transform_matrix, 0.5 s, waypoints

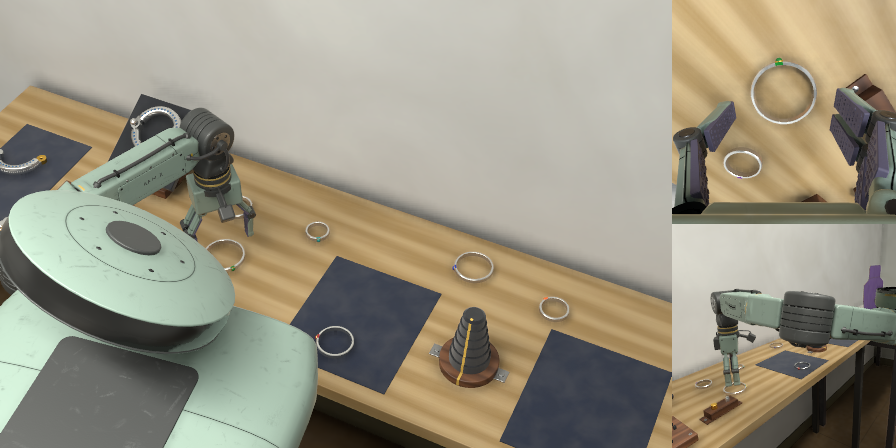R 698 188 874, 0 0 -100, -64 77 0, 92. Base. Camera -472 -446 2246, 66 23 -72, 31 -95 -2
matrix: -0.770 -0.638 -0.001 0.698 -0.638 0.770 -0.001 0.188 0.001 0.000 -1.000 0.874; gripper: 0.092
base: 0.000 0.000 0.000

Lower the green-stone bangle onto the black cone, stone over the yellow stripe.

matrix: -0.770 -0.638 -0.002 0.699 -0.638 0.770 0.001 0.188 0.001 0.002 -1.000 0.848
base: 0.000 0.001 0.000
